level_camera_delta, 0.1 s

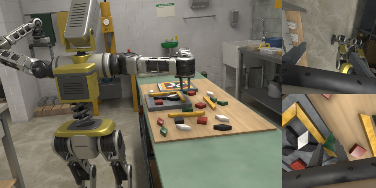R 225 416 1326, 0 100 0, 96 0 -27, 29. L -621 189 1462, 0 100 0, 99 0 -11, 110. Base. Camera 1368, -2 31 95, 100 8 0

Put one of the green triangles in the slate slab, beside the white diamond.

R474502512500481501490 L500500500 B500500500
